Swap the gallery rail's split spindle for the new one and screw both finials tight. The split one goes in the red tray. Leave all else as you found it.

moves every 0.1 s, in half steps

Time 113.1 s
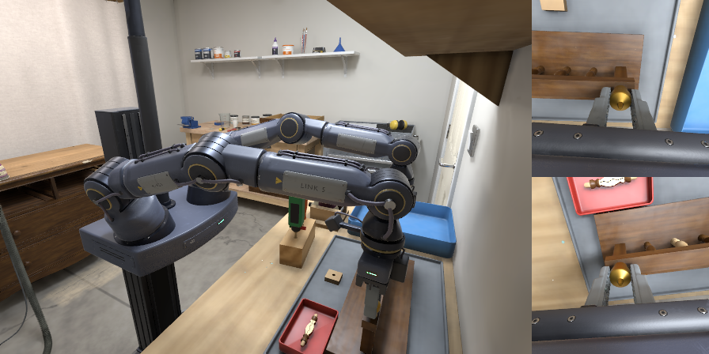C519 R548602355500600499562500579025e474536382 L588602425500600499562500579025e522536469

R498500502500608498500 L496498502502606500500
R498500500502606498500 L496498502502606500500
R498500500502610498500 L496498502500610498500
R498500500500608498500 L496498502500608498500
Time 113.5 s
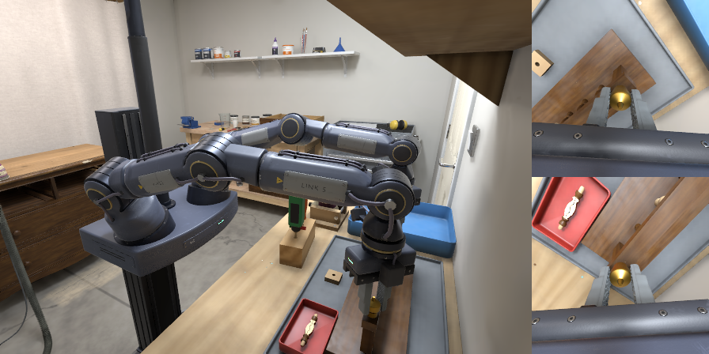C519 R548602355500600500597500525025e475536383 L588602425500600500597500525025e523537469

R498500500500610498500 L498498502500610498500
R498500500500608498500 L498498502500608498500
R496500500500608498500 L498498502500608498500
R496500500500610498500e500504496 L498498502500610498500
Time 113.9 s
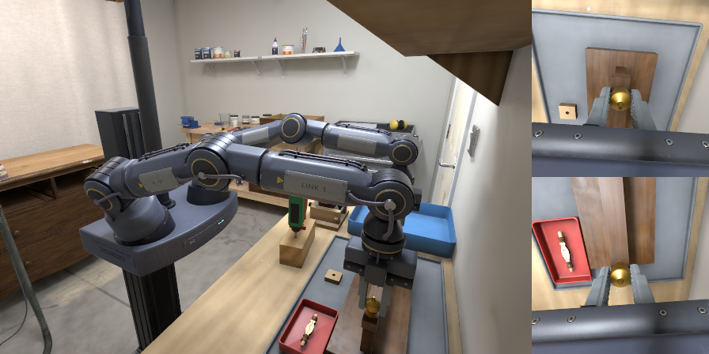C519 R548602355500600500587500450025e475536384 L588602425500600500587500450025e523537470

R496500500500610498500 L498498502500610498500
R496500500500610498500 L498498502500610498500
R496500500500608500500 L498498502500608498500
R496500500500608500500 L498498502500608498500
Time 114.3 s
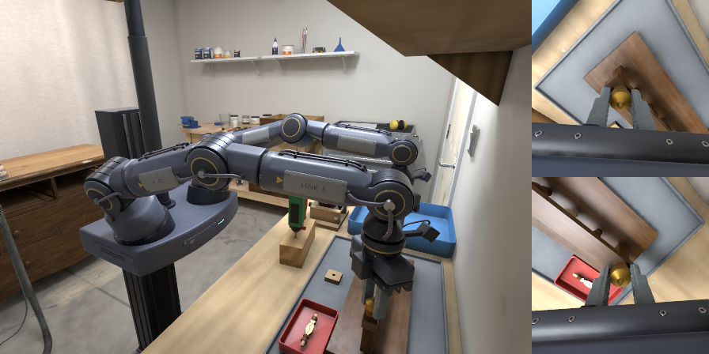C519 R548602355500600500517500401025e475536384 L588602425500600500517500401025e524538471

R496500502500586500500 L498498502500584498500
R496500502500544500500 L498498502498544500500
hold
hold
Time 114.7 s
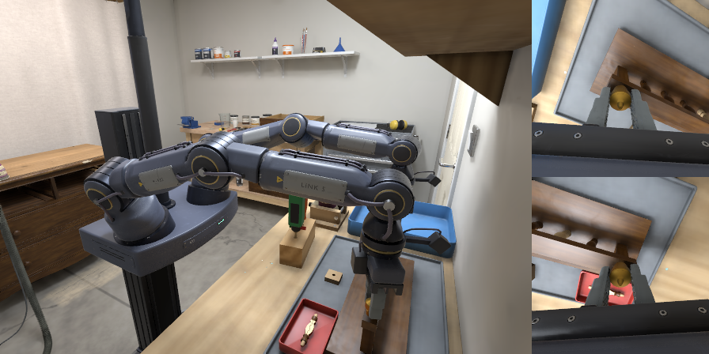C519 R548602355500600500488500401025e475536384 L588602425500600500488500401025e524538471

hold
R496500502500500500510 L498498502500500498510
hold
hold
hold
